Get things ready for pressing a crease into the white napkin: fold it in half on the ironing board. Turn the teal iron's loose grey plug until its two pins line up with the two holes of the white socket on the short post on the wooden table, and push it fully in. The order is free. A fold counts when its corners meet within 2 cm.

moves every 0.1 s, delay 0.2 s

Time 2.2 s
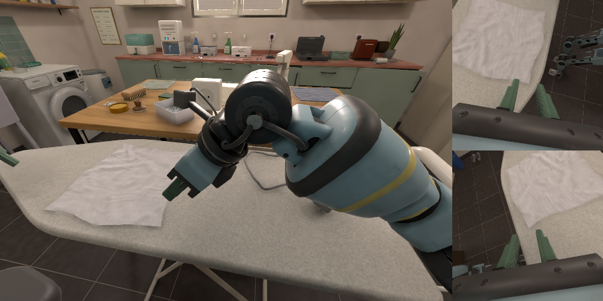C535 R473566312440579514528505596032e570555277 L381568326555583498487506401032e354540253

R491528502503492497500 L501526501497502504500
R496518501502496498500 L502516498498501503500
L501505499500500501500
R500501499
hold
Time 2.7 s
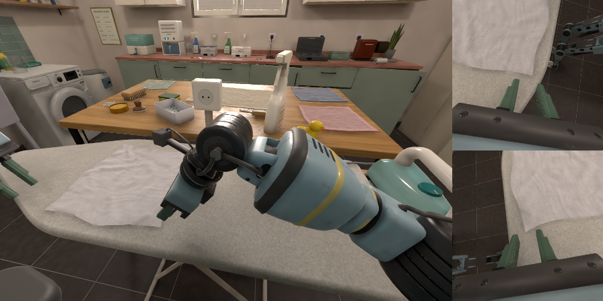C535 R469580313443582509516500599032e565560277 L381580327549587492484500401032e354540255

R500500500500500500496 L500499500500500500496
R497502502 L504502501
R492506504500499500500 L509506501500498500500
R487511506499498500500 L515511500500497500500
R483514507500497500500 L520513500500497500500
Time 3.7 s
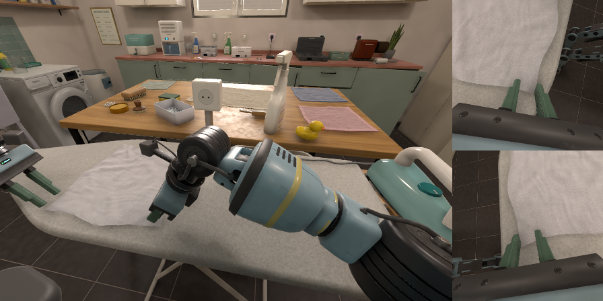C535 R459589318443582506511500599028e555563277 L392590327550587495491500400028e354540254

R500503500
hold
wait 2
R500501500 L500502500
R500503500 L500503500
R500503500 L500503500
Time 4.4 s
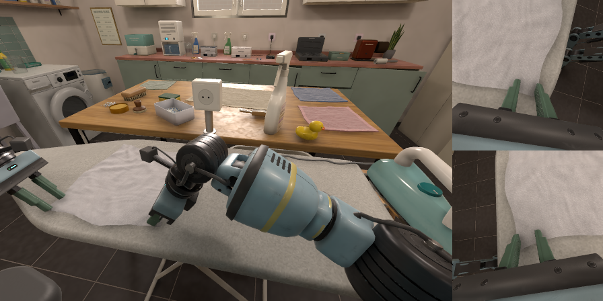C535 R459592318443582506511500599028e555564277 L392592328550587496491500400028e354540254

R500503500 L500504500
R500503500 L500505500
R500503500
R500503501
R500503501500500500490 L500504500499500500490
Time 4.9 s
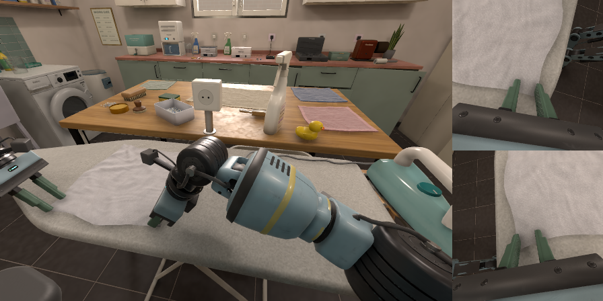C534 R459593318443582506511500599028e555565277 L392592328550587496491501400028e354540254

R500504503500500500490 L500504502499500500490
R500504504500500500490 L500504503499500500490
R500503505500500499492 L500504504500500501492
R500503506500500499492 L500504505500500501492
R500503505500500499497 L500504505
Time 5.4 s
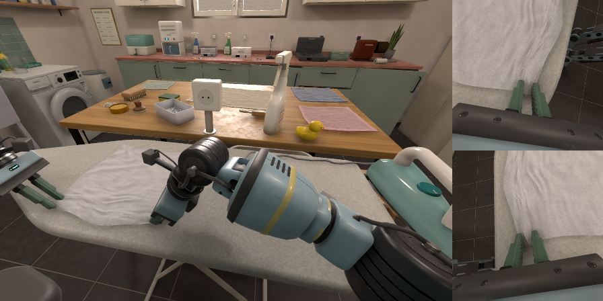C534 R459593319443582506511500599009e555565277 L392592329550586496491501400010e354540255

R501503505 L500504505499500500495
R501503506500500500495 L500504506
R501503507 L500504506
hold
hold
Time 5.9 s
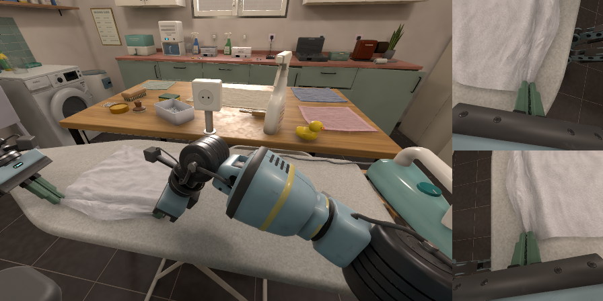C534 R459593321442581506510500599002e554565277 L392592331550586495491500400002e354541258

R500502502 L500503502
R501497499500501499500 L501498499500500501500
R502490495 L502491495501501502500
R503481490500501499500 L503482490501502502500
R504476486 L504476486500502503500
R505476481500502500500 L505476481500502503500
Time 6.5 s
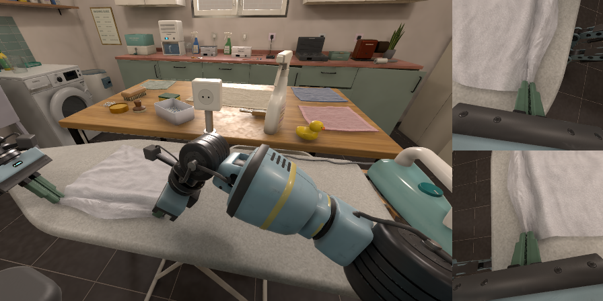C535 R460590319443582507511500599002e556562277 L393589329549587495490500401002e354540255

R506479478499502500500 L506479477500502503500
R507481474499502500500 L507481474500502503500
R507483473 L507483472500502503500
R507486474500501499500 L507485474500502502500
R506488477500501499500 L506488477500502502500
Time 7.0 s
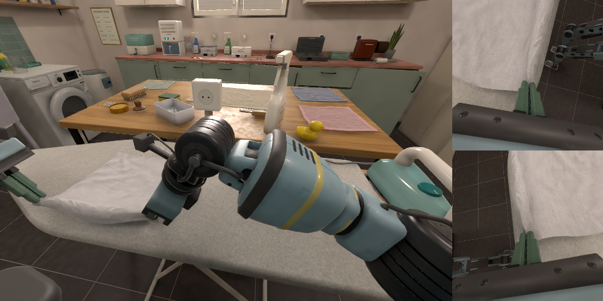C535 R463578307443582508515500599002e563558278 L396578317543590494486500401002e353537245

R505491482 L504491483e500499488
R504493488 L503493488500501501500e500501493
R502496494 L502496493e500501496
R500499498
hold
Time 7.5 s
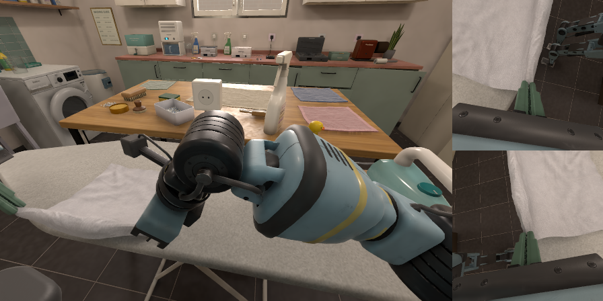C535 R465573298444582509516500599002e566556278 L399572307540591494484500401002e353536239

hold
R500500500500501500500
R500500501 L500500502
R501498509500501501500 L501499509500500499500
R502496518500501502500 L502498518500500498500
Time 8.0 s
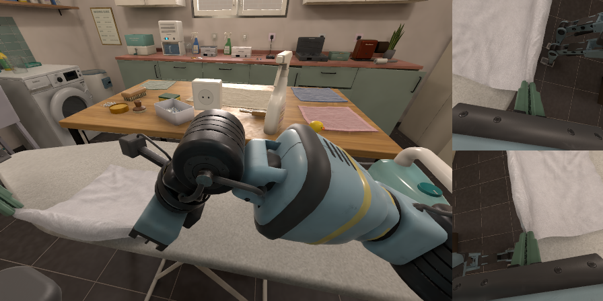C535 R465573297444582510517500599002e566556278 L399572307540591494484500401002e353536239

R504494527500502503500 L503496528499500497500
R505494533501502503500 L504495535499500496500
R505496538501503504500 L505497539500500496500
R505498539501503504500 L505500540500500495500
R506505539501503504500 L505505540500500495500
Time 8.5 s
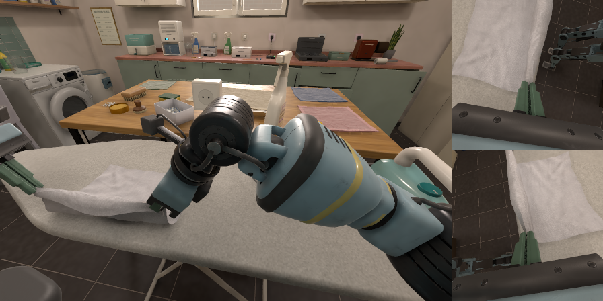C535 R468570313440579512520500598002e566556278 L401570323546589493484500401002e354539255

R506511538501504504500 L505511540499500495500
R506515537501504504500 L505515538499500495500
R506517536501503504500 L505517537500500496500
R505518532501502503500 L505519533500500497500
R504519527 L505520528500500498500
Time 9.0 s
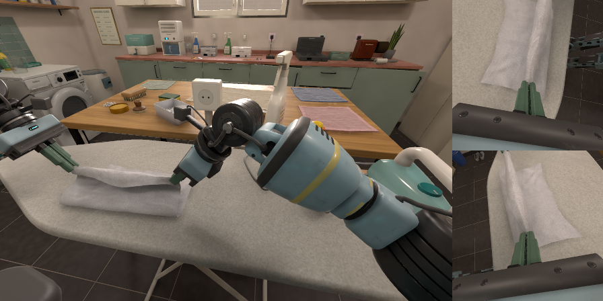C535 R471576333435574517526501597002e563559278 L404576344554584491484500401002e360545275

R503516520 L503517521
R502511514500501501500 L502512514
R502505507 L501506507
hold
hold
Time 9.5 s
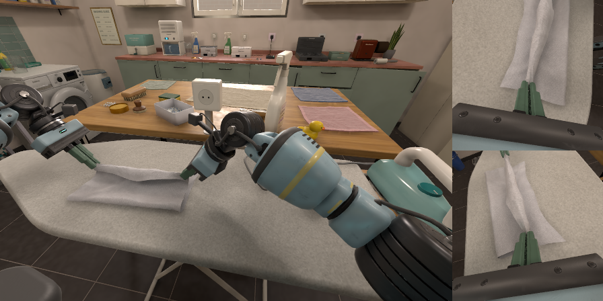C535 R473583343434573518527501596002e559561278 L405584354556582491484500401002e365549284

R500500500
hold
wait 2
R501503504501501500500 L501502502
R503507508501502500500 L502506505
R504511512500502501500 L504509507
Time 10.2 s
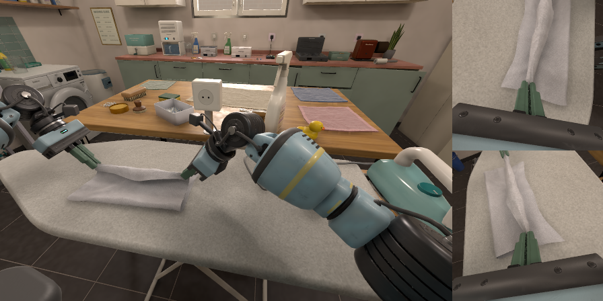C535 R473584344434573518527500596002e558562278 L405584355556583491484500401002e365549284

R505512515500503502500 L505511508
R505512515 L505511508
R505511514501503501500 L505509507e504500506
R504508511 L503507506
R503506507500501501539 L502504505500500499538
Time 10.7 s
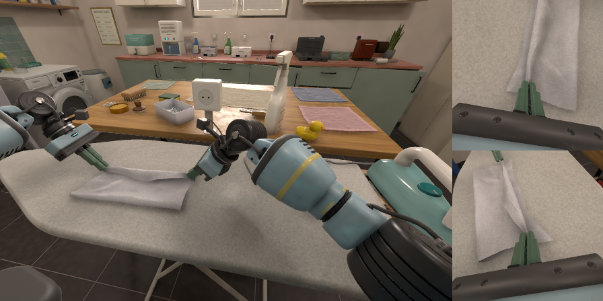C535 R475590351433571522531500595002e556564277 L408590359556583491484500401002e368551288

R501503504 L502503502
hold
R500499500
hold
hold
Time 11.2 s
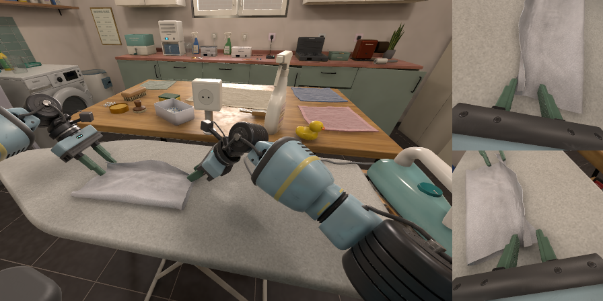C535 R476592353433571522532501595041e555564277 L409591360556582491484500401040e369551289

R500499500500501500500 L500499500
R500493500500502500500 L500493501
R500486501500504500500 L500486502
R500483504500508499500 L500482503
R501483506500511499500 L500483505
